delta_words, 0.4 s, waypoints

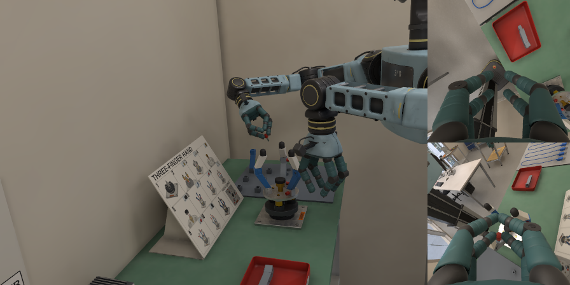R 137 367 1273, 34 58 -74, -90 42 -9, 0, tips 19 -6 130, 19 5 130, -19 11 131, -19 -11 131. L 216 383 822, 0 100 0, -62 0 78, 17, tips 19 17 131, 19 -16 131, -19 -16 131, -19 16 131. Base. Camera 674, -3 29 96, 100 10 0

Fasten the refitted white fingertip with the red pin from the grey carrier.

R left 15 down 10 near 109 tipaway 30 cw 4 tipright 15t500510495i500484491m500480490r500520490 L down 1 near 1 tipaway 0 close 1t500500500i500500499m500499500r500500500 B500500500
